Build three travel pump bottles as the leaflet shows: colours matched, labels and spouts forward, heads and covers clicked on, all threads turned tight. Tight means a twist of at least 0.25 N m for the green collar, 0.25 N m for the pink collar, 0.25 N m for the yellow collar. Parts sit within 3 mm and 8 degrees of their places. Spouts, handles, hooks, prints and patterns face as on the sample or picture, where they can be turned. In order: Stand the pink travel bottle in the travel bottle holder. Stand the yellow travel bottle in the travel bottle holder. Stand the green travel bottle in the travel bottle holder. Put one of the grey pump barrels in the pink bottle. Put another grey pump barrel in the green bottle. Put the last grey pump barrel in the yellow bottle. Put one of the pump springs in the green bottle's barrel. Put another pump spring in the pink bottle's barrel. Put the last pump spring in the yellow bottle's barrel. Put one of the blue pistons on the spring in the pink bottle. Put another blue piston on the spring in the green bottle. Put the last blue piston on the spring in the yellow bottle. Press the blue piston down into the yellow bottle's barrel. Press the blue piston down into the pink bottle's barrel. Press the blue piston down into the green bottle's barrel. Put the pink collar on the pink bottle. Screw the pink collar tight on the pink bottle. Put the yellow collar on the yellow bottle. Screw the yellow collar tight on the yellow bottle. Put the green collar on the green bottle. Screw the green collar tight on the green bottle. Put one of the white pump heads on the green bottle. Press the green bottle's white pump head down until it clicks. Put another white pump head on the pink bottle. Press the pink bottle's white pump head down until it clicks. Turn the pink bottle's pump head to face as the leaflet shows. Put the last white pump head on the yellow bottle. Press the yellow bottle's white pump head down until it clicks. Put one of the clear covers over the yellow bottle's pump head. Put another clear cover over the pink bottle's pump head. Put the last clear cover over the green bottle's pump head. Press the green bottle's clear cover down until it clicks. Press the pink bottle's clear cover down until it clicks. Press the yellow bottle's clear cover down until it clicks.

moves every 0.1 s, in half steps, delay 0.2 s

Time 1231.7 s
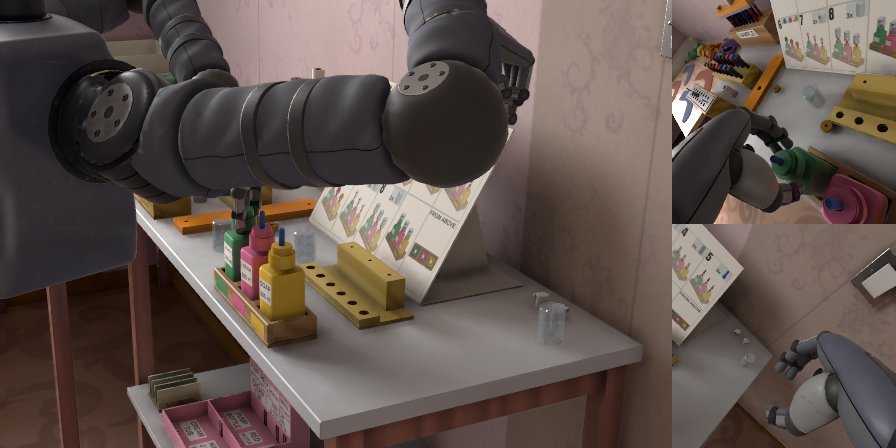C520 R540566523500600500578500562037t515521625i524573625m506573625r490540566l479539560e520543430 L467616584500600500489500401038t515480625i524427625m506427625r490460566l478461560e427538622

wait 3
L500500502502500500500
Le503492495
hold
hold
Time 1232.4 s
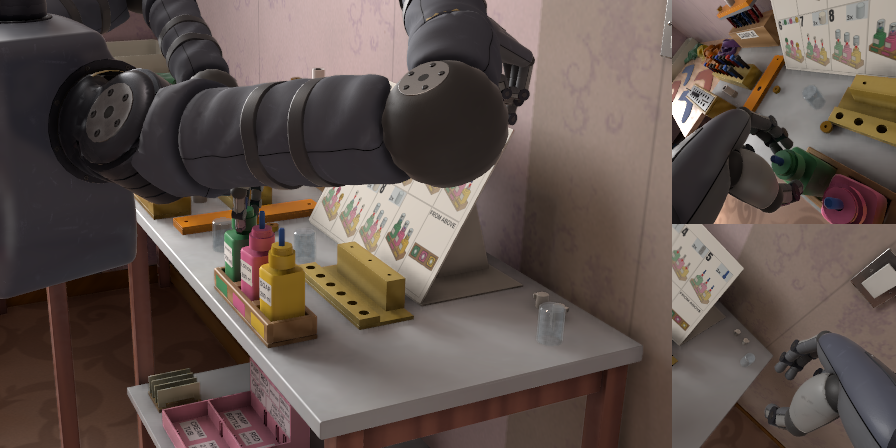C520 R540566523500600500578500562037t515521625i524573625m506573625r490540566l479539560e520543430 L467616584500600500489500401038t515480625i524427625m506427625r490460566l478461560e427538622

hold
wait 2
L500502498500500502500
hold
hold
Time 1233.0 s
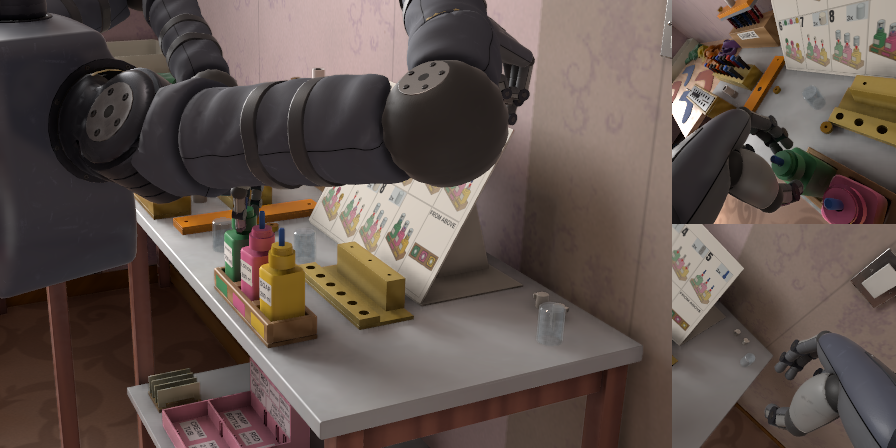C520 R540566523500600500578500562037t515521625i524573625m506573625r490540566l479539560e520543430 L467616584500600500489500401038t515480625i524427625m506427625r490460566l478461560e428537622

L498500500498500500500
hold
hold
hold
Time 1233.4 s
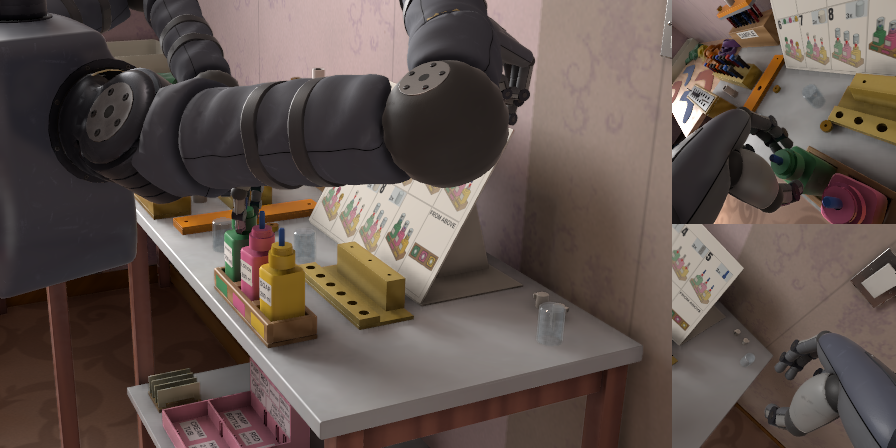C520 R541566523500600500578500562037t515521625i524573625m506573625r490540566l479539560e520543430 L467616584499600500489500401038t515480625i524427625m506427625r490460566l478461560e428537622

hold
L500498500
L500498502501502498500
hold
L500500500500500500500
hold
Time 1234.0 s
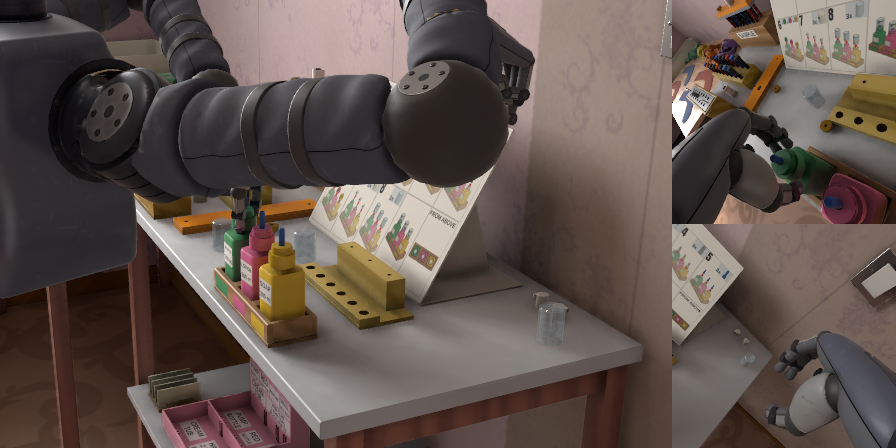C520 R540566523500600500578500562037t515521625i524573625m506573625r490540566l479539560e520543430 L467616584500600500488500401038t515480625i524427625m506427625r490460566l478461560e428537622

hold
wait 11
L500498500500498500500
hold
hold
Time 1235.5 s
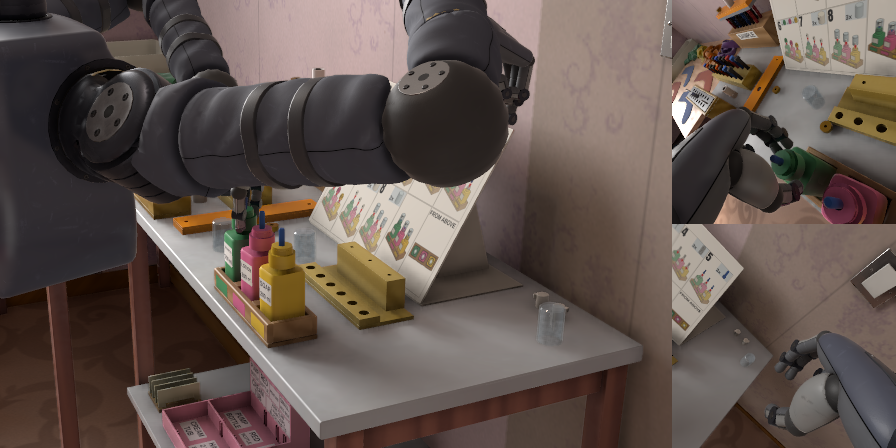C520 R540566523500600500578500562037t515521625i524573625m506573625r490540566l479539560e520543430 L467616584500600500488500401038t515480625i524427625m506427625r490460566l478461560e428537622

hold
hold
hold
L498502500
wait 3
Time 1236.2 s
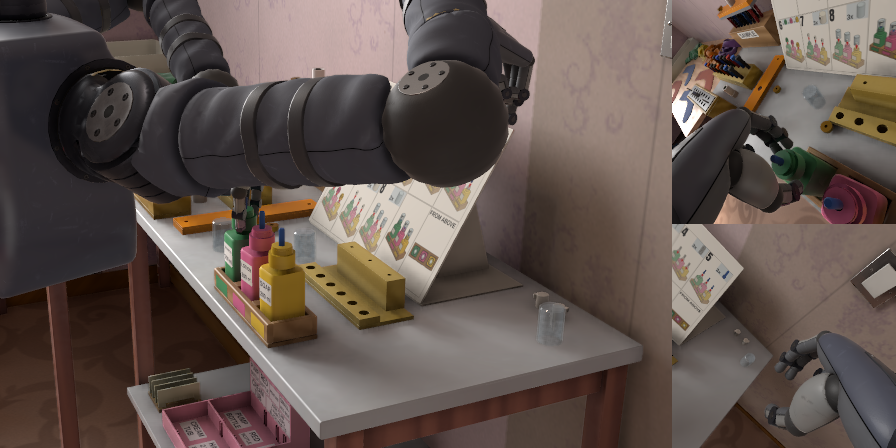C520 R540566523500600500578500562037t515521625i524573625m506573625r490540566l479539560e520543430 L467616584500600500489500401038t515480625i524427625m506427625r490460566l478461560e428537622

hold
hold
L500500500500502500500
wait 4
L500498500500500498500
hold
hold
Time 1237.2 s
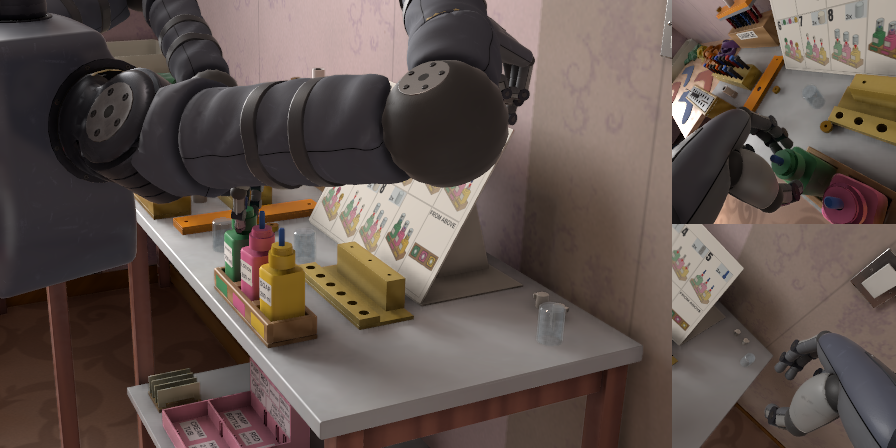C520 R540566523500600500578500562037t515521625i524573625m506573625r490540566l479539560e520543430 L467616584500600500488500401038t515480625i524427625m506427625r490460566l478461560e428537622

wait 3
L500500498
L500500498500498502500
hold
hold
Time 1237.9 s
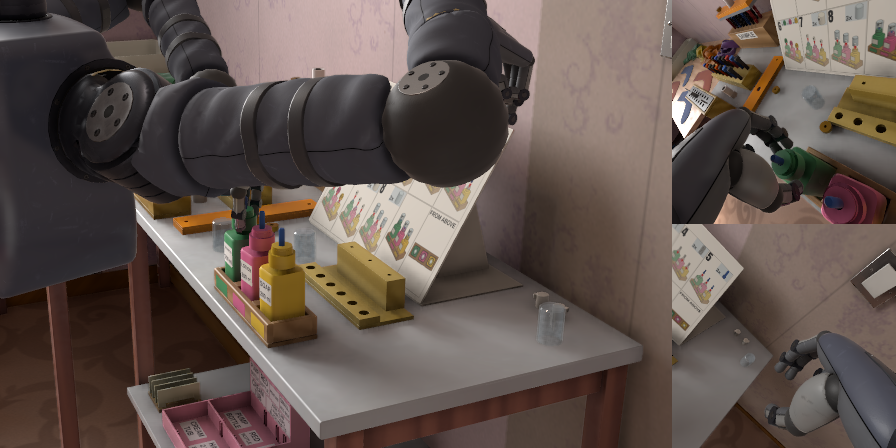C520 R540566523500600500578500562037t515521625i524573625m506573625r490540566l479539560e520543430 L467616584501600500488500401038t515480625i524427625m506427625r490460566l478461560e427537622

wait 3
L500502502
L500502502500502500500
hold
hold
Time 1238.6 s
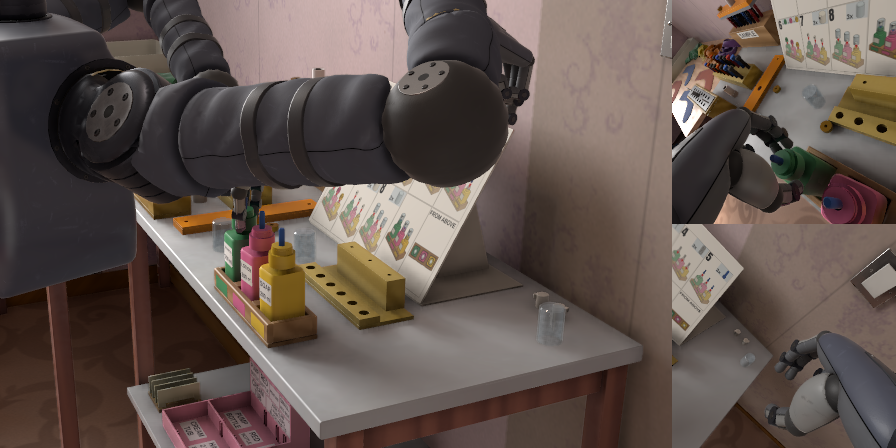C520 R540566523500600500578500562037t515521625i524573625m506573625r490540566l479539560e520543430 L467616584500600500489500401038t515480625i524427625m506427625r490460566l478461560e428537622

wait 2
L500498500
L498498500
L498498500
hold
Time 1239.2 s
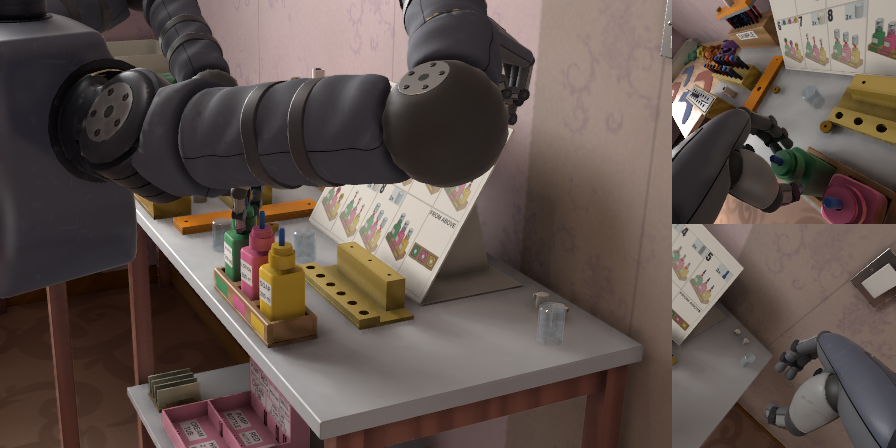C520 R540566523500600500578500562037t515521625i524573625m506573625r490540566l479539560e520543430 L467616584500600500488500401038t515480625i524427625m506427625r490460566l478461560e428537622

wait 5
L500502500
hold
hold
hold
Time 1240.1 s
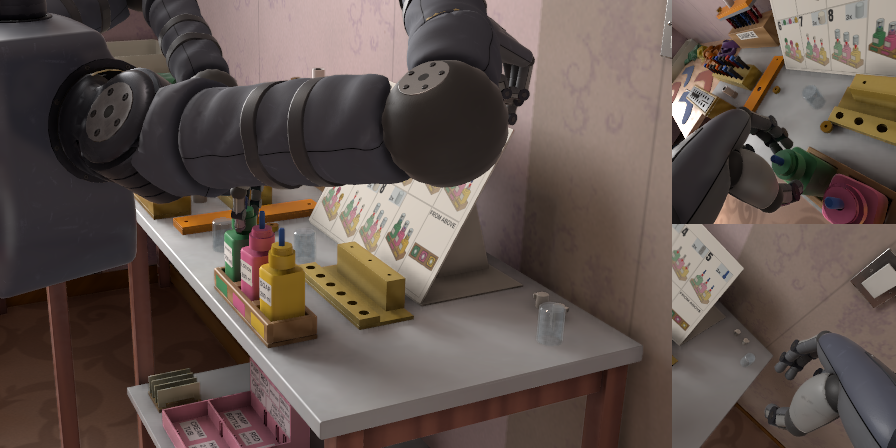C520 R540566523500600500578500562037t515521625i524573625m506573625r490540566l479539560e520543430 L467616584500600500488500401038t515480625i524427625m506427625r490460566l478461560e428537622

hold
L500498500500498500500
hold
hold
L500500500500500498500
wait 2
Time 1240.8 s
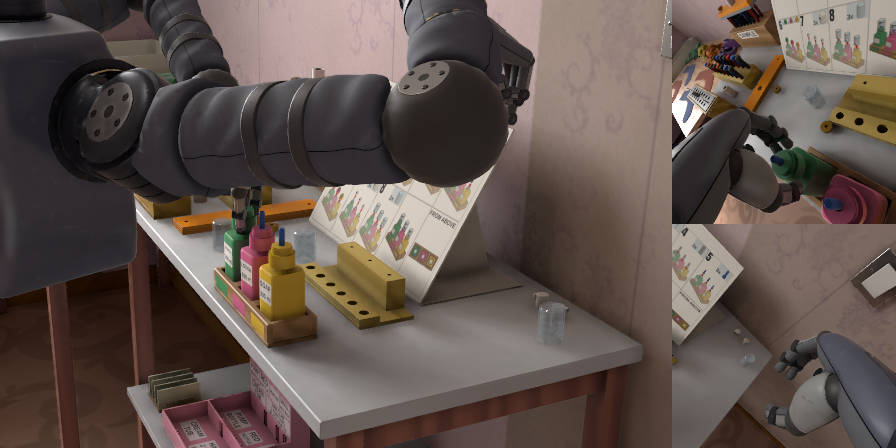C520 R540566523500600500578500562037t515521625i524573625m506573625r490540566l479539560e520543430 L467616584500600500489500401038t515480625i524427625m506427625r490460566l478461560e428537622

hold
hold
L500500498
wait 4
L500500500500500502500
hold
L499500502500502502500
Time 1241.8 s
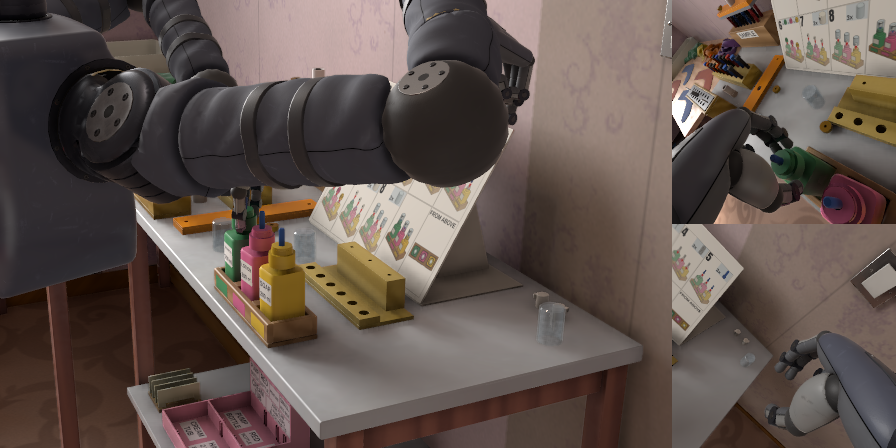C520 R540566523500600500578500562037t515521625i524573625m506573625r490540566l479539560e520543430 L467616584501600500489500401038t515480625i524427625m506427625r490460566l478461560e428538622

hold
hold
hold
hold
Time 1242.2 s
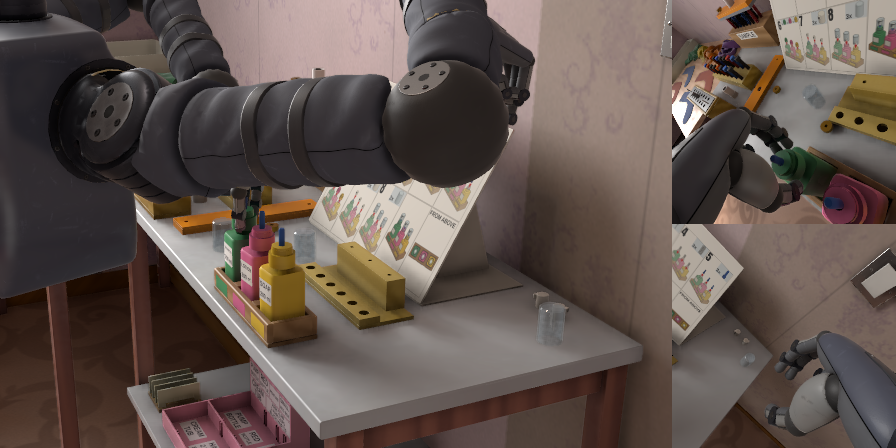C520 R540566523500600500578500562037t515521625i524573625m506573625r490540566l479539560e520543430 L467616584499600500488500401038t515480625i524427625m506427625r490460566l478461560e428537622

hold
hold
L500500498500498498500
hold
L500500500
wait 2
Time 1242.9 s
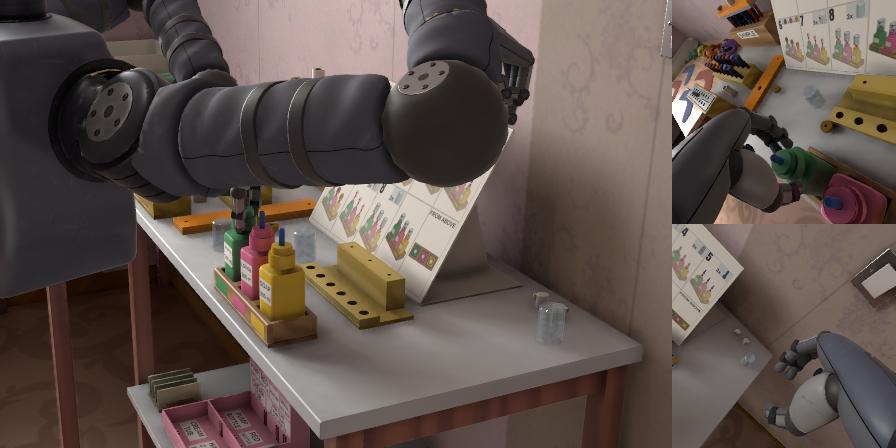C520 R540566523500600500578500562037t515521625i524573625m506573625r490540566l479539560e520543430 L467616584500600500489500401038t515480625i524427625m506427625r490460566l478461560e428538622

hold
hold
hold
L500500500500502500500
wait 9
L500498500500498500500
hold
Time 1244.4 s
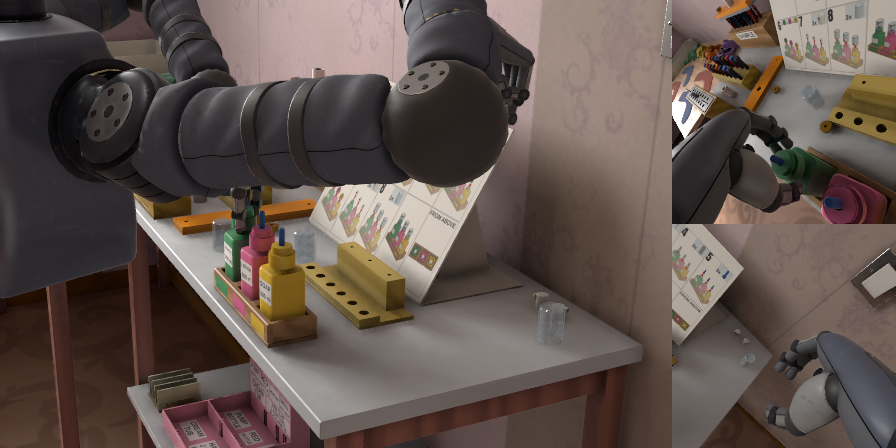C520 R540566523500600500578500562037t515521625i524573625m506573625r490540566l479539560e520543430 L467616584500600500488500401038t515480625i524427625m506427625r490460566l478461560e428538622

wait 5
L498502500
hold
hold
hold
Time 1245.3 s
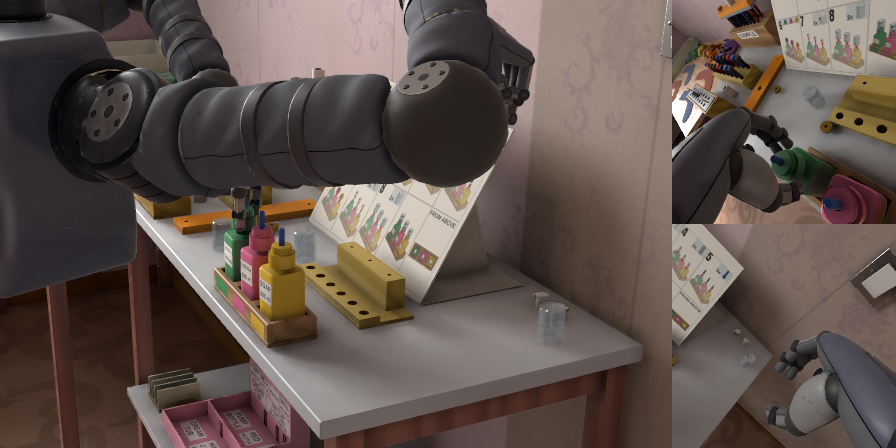C520 R540566523500600500578500562037t515521625i524573625m506573625r490540566l479539560e520543430 L467616584500600500489500401038t515480625i524427625m506427625r490460566l478461560e428538622

hold
hold
hold
L500498500
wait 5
L500500498500502500500
hold
L502502500
